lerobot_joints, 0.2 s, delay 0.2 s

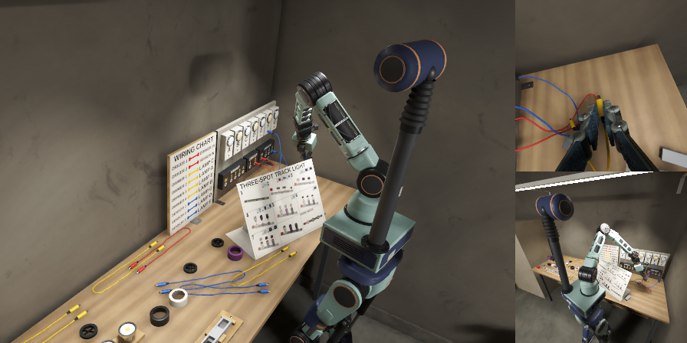R joints -18 44 -49 112 14 19 46, 490 -301 189, 12 -51 -85, -97 -26 2, 10. Torso joints 429. Base. Camera -421 1194 1036, 55 -69 -48, -74 -67 10
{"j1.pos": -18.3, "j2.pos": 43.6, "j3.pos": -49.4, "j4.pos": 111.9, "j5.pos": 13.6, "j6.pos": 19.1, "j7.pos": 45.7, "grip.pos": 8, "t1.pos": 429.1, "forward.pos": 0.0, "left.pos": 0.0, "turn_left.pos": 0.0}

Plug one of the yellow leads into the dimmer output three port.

{"j1.pos": 1.3, "j2.pos": 22.5, "j3.pos": -33.3, "j4.pos": 116.5, "j5.pos": 5.9, "j6.pos": 14.6, "j7.pos": 17.4, "grip.pos": 0, "t1.pos": 429.1, "forward.pos": 0.0, "left.pos": 0.0, "turn_left.pos": 0.0}
